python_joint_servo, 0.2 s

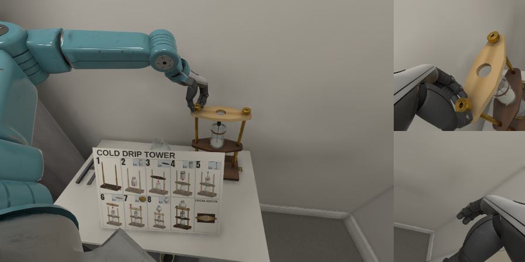R joints 103 60 -77 63 83 -70 3, 610 -489 398, 0 0 -100, 100 0 0, 86, tips 15 -4 124, 24 97 126, 6 97 125. L joints 127 63 -117 110 76 -58 46, 532 302 343, 0 0 -100, -100 10 0, 21, tips 15 -30 124, 23 -66 125, 6 -66 124. Torso joints 309. Base. Head 33 42. Camera 137 46 651, 62 40 -67, 54 -84 0
right.servo_j([1.800, 1.045, -1.352, 1.097, 1.443, -1.225, 0.049])
right.gripper.move(0.086)
right.move_thumb(0.015, -0.004, 0.124)
right.move_index(0.024, 0.097, 0.126)
right.move_middle(0.006, 0.097, 0.125)
left.servo_j([2.208, 1.101, -2.041, 1.925, 1.327, -1.008, 0.811])
left.gripper.move(0.021)
left.move_thumb(0.015, -0.030, 0.124)
left.move_index(0.023, -0.066, 0.125)
left.move_middle(0.006, -0.066, 0.124)
torso.move(0.309)
base.move(0.000, 0.000, 0.000)
head.move(0.574, 0.733)

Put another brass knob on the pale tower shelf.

right.servo_j([1.800, 1.044, -1.352, 1.093, 1.444, -1.224, 0.046])
right.move_index(0.024, 0.098, 0.125)
left.servo_j([2.142, 1.134, -1.977, 1.798, 1.655, -0.899, 0.156])
left.gripper.move(0.006)
left.move_thumb(0.016, -0.041, 0.120)
left.move_index(0.023, -0.061, 0.123)
left.move_middle(0.006, -0.061, 0.123)
head.move(0.572, 0.733)
